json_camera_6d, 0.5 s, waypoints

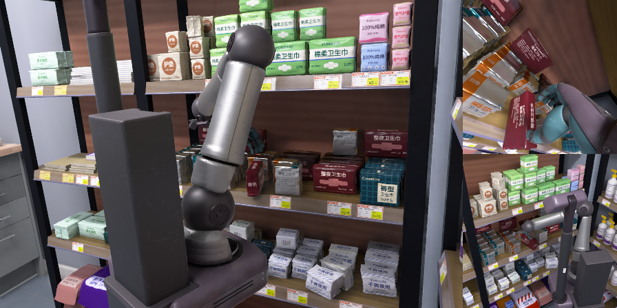R 55 5 1240, 40 89 20, 55 -41 73, 67, tips 15 6 125, 21 88 125, 4 88 125, -12 88 122, -27 88 109. Base. Camera 1330, -7 -97 -25
{"arm": {"position": [0.055, 0.005, 1.240], "rotation": [-0.733, 0.179, 0.656, 0.551, -0.410, 0.727], "gripper": 0.067, "thumb": [0.015, 0.006, 0.125], "index": [0.021, 0.088, 0.125], "middle": [0.004, 0.088, 0.125], "ring": [-0.012, 0.088, 0.122], "little": [-0.027, 0.088, 0.109]}, "base": [0.000, 0.000, 0.000]}

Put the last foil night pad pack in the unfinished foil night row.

{"arm": {"position": [0.175, 0.013, 1.193], "rotation": [-0.543, 0.638, 0.547, 0.423, -0.355, 0.834], "gripper": 0.068, "thumb": [0.015, 0.005, 0.125], "index": [0.021, 0.088, 0.125], "middle": [0.004, 0.089, 0.125], "ring": [-0.012, 0.088, 0.122], "little": [-0.028, 0.091, 0.109]}, "base": [0.000, 0.000, 0.000]}
